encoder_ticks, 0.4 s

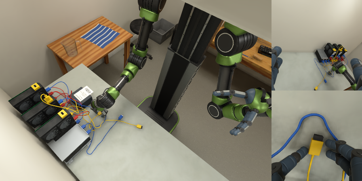R joints -10 9 80 -40 -82 -98, 538 -212 877, 0 0 -100, -36 93 0, 33, tips 0 -25 146, 12 24 147, -12 24 147. L joints 66 19 137 133 -107 100, 367 352 1425, 81 -50 -29, -40 -85 34, 126, tips 0 75 145, 12 -74 147, -12 -74 147. Torso joints 768. Base. Camera 804 247 1934, -46 -32 -83, -65 76 7
1938,2148,2960,1598,1117,936,33,0,-25,146,12,24,147,-12,24,147,2804,2268,3611,3556,835,3183,126,0,75,145,12,-74,147,-12,-74,147,768,0,0,2048

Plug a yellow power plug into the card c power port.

1937,2145,2989,1599,1096,921,34,0,-27,146,12,24,146,-12,26,147,2804,2268,3611,3556,835,3183,126,0,75,145,12,-74,147,-12,-74,147,768,0,0,2048
